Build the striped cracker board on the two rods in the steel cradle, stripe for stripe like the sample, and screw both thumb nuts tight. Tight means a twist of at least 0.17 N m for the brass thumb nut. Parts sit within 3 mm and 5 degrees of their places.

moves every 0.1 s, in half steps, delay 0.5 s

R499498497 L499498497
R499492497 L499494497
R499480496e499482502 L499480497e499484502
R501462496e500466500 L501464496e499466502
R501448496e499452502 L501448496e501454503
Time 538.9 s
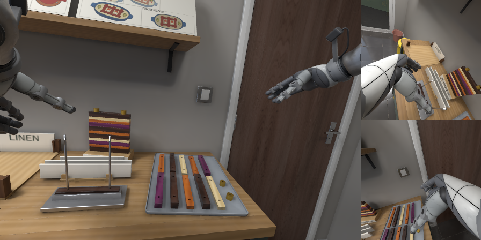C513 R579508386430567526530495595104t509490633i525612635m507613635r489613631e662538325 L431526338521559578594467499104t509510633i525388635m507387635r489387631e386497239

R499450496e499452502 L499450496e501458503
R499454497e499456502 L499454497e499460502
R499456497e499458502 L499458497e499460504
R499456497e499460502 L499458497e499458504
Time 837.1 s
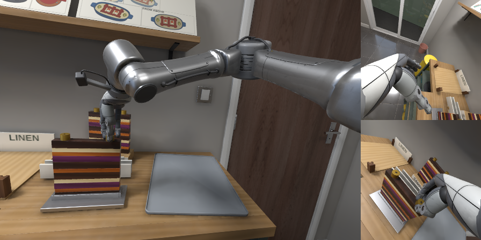C513 R454547370500600500453500588013t516536634i525563635m506568636r488559632e552483377 L410508289488559580586467538104t509510633i525388635m507387635r489387631e409478181

Ri501505501
Rt500499500m500501500r500502500
Rt500499500i500503500r500502500
Rt499496500i500505500m500504499r500505500
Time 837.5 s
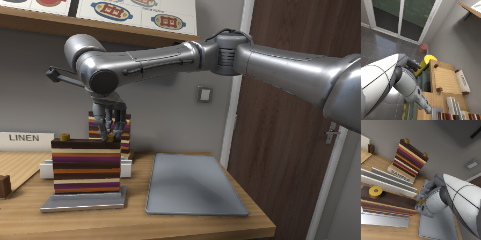C513 R453547370500600500516500599010t516537634i525558634m507569636r488559632e536482371 L410508289488559580586466538104t509510633i525388635m507387635r489387631e409478181

Rt499494500i500510500m500504499r500508500
Rt499496500i499511500r500509500
Ri499507501m500501500r500508500
R504498501500484500500i499501501m500499500
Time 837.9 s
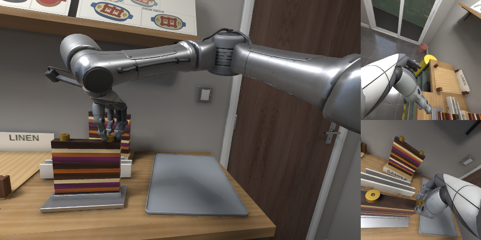C513 R453547370500600500519500598017t516534634i526563635m506570636r488561632e533482369 L410508289488559580586467538104t509510633i525388635m507387635r489387631e409478181

R504498501500446500500e541500520
R506500500499410501500i500498500
R507498501499394501500e591506539
R507496501499408501500
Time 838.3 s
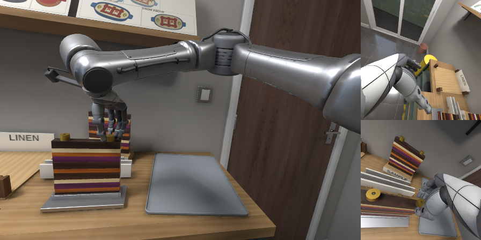C513 R453547370500600500519500598029t515529634i525575635m506574635r488571632e533482369 L410508289488559580586467538104t509510633i525388635m507387635r489387631e409478181

R506496500500448503500
R501498499
hold
Rt500501501i500497500m500497500r500497500
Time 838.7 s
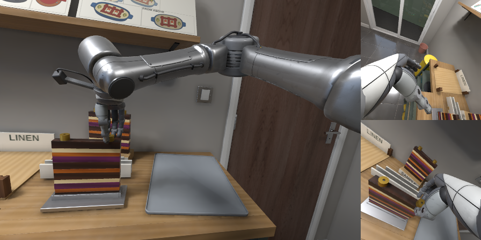C513 R453547370501600500466500594028t515529634i525573636m506573635r488573632e546482375 L410508289488559580586467537104t509510633i525388635m507387635r489387631e409478181

Rt501505501i500493500m500494500r500493500
Rt501508500i500490500m500491500
Rt501506500i500494500m500495500r500494500
Rt500501499i500499499m500495499r500495500
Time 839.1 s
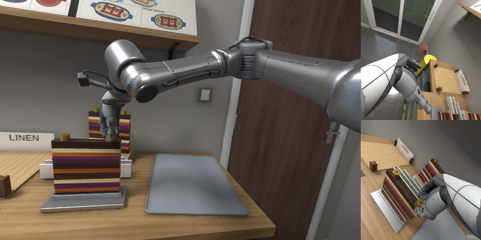C513 R454547370500600501446499584028t515529634i525573636m506573635r488573632e552483377 L410508289488559580586467538104t509510633i525388635m507387635r489387631e409478181

Rt501512496i499492497m500497498r500494500
Rt503524492i498486495m500494497
Rt504534486i497481493m500491496
R503498500500516500500t503532488i498484494m500490496
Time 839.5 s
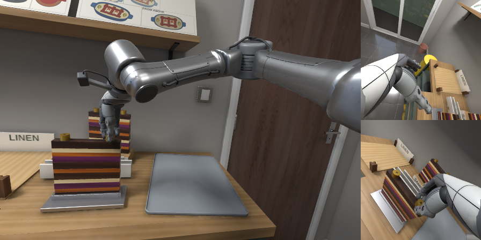C513 R454547370500600501446499584019t515532635i525568636m506566636r488567632e553483377 L410508289488559580586467538104t509510633i525388635m507387635r489387631e409478181

R501498499499554499500t502522492i499488496m500491496
R501498499499588499500t502521492e416490468
R500498497501604499500t502524491i497488495m499489495
R501498499501592499500t502526490m499487495
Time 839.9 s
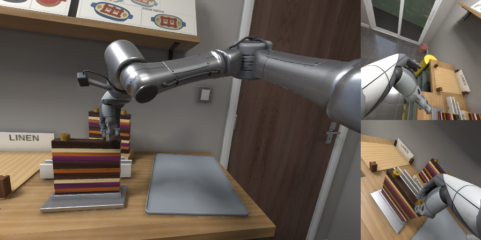C513 R454547370500600501446499584014t516535634i524563635m506567635r488560632e553483377 L410508289488559580586467538104t509510633i525388635m507387635r489387631e409478181

R504498498501554499500t502526490m499485494
Rt501523491i500496499
Rt501521491i500499500m498483493
Rt502520491i500495498m499489496
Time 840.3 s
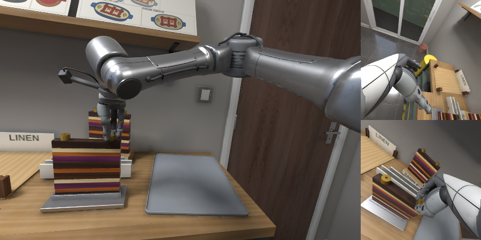C513 R453547370499600499496501600010t516537633i524558633m507569636r488560632e539482372 L410508289488559580586467538104t509510633i525388635m507387635r489387631e409478181

Rt501519491m499490496
R504500498t500513495i500499499m499492497r500502500
Rt499499500i500508502m499498499r501504500
Rt497487502i502516503m500503499r500509500
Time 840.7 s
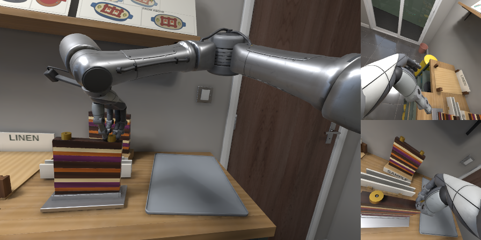C513 R453547370500600500520500598002t518543632i523555632m508568636r488560632e534482370 L410508289488559580586467538104t509510633i525388635m507387635r489387631e409478181

Rt497484502i501516503m500504499r501508500
Rt497485502r500510500
Rt498488501r500506500
Rr500503500
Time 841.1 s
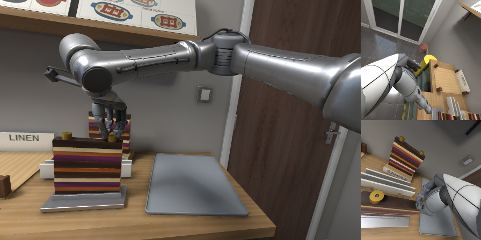C513 R453547370500600500520500598002t518544632i524555632m507569636r488561632e533482369 L410508289488559580586466538104t509510633i525388635m507387635r489387631e409478181

R503498500500496500500t500501500
R503498500500466500500t501504500
R503498500500426500500e557498527
R507498501499400501500
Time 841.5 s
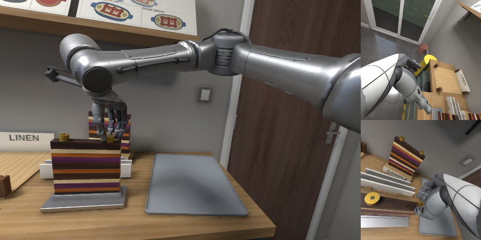C513 R453547370500600500520500598030t515526634i525572635m506573635r489573632e533482370 L410508289488559580586467537104t509510633i525388635m507387635r489387631e409478181

R507498501499394501500
R507498501500426503500e568510526
R503498500500466503500
hold
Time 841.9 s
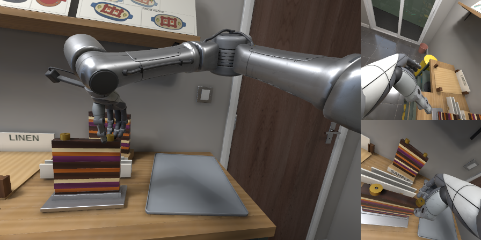C513 R453547370501600500495500600029t515528634i525572635m506573635r489573632e539482372 L410508289488559580586466537104t509510633i525388635m507387635r489387631e409478181

Rt500501500i500499500r500498500
Rt501504500i500496500m500496500r500495500
Rt501507500i500492500m500493500r500492500
Rt502510500i500490500m500490500r500494500
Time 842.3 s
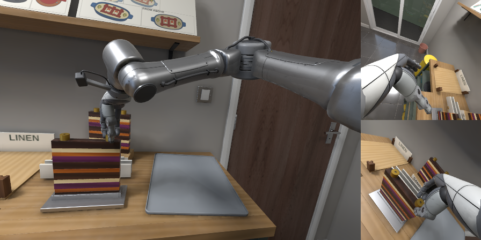C513 R454547370500600501446500584028t515528634i525572635m506573635r489573632e552483377 L411508290488559580587467538104t509510633i525388635m507387635r489387631e409478181

Rt500499500i500499500m500495500r500494500
R503498500t500503499i499496499m500499500r500495500
Rt502517495i498489496m500497498
Rt503530489i498483494m500494497
